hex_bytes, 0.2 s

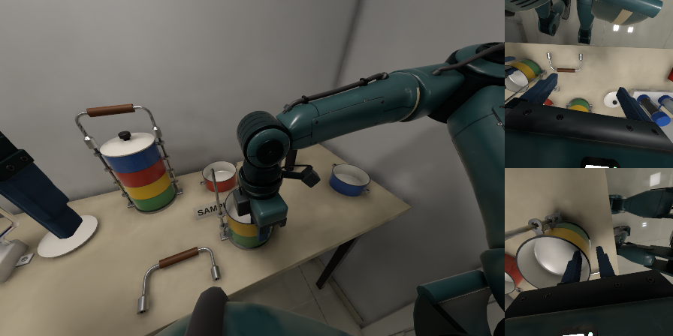R 14 316 203, 0 100 0, 35 0 -94, 28. L -236 137 82, 0 100 0, -98 0 -20, 110. Base. Camera 400, 0 61 79, 100 0 0

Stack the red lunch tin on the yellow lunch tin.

7FE7E47087FE7FC7E1BF6800800800800800800000800800800
